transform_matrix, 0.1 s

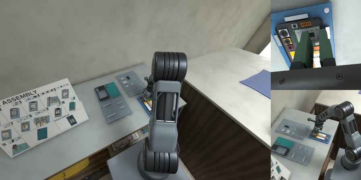R 436 -225 41, 21 -2 -98, 0 -100 2, 13. Base. Head -29 47. Camera 10 128 691, 60 -33 -73, -48 -87 0
matrix: 0.978 -0.004 0.206 0.436 0.000 -1.000 -0.021 -0.225 0.206 0.021 -0.978 0.041; gripper: 0.013
base: 0.000 0.000 0.000
head: -0.506 0.820

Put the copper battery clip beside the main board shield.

matrix: 0.979 -0.004 0.205 0.436 0.001 -1.000 -0.022 -0.224 0.205 0.021 -0.979 0.037; gripper: 0.010
